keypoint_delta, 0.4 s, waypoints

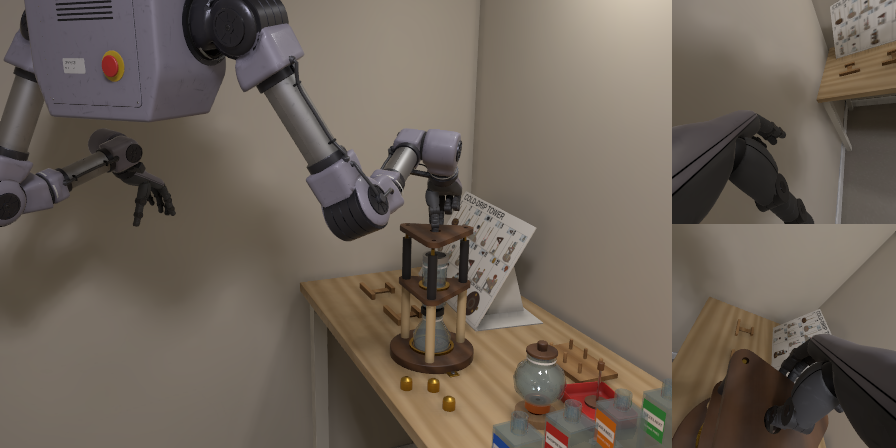R 224 404 1393, 1 100 -2, 19 2 98, 38, tips 15 20 124, 23 73 125, 5 73 126, -12 43 56, -28 40 51. L -470 416 1558, 1 100 0, -47 0 -88, 96, tips 15 12 123, 26 -105 124, 5 -106 125, -16 -106 122, -40 -102 103. Base. Camera 706, 0 27 96, 100 1 0

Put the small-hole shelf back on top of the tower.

R501510500501500515495499485t501519496i499490498m500490497r500500500l500500500 L501500500498501500497501500 B500500500
